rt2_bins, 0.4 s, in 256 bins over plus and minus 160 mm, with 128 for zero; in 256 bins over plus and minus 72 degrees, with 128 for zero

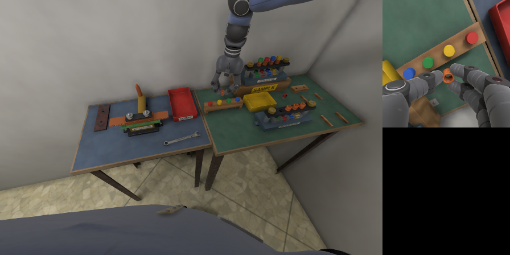R 711 16 99, 0 0 -100, 9 100 0, 8, tips 0 -16 176, 15 15 178, -15 14 178. Base. Camera 128 17 555, 57 16 -80, 27 -96 0

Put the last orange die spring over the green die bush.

0 115 60 151 128 128 102 255 128 129 128 128 127 128 128 127 128 128 128 128
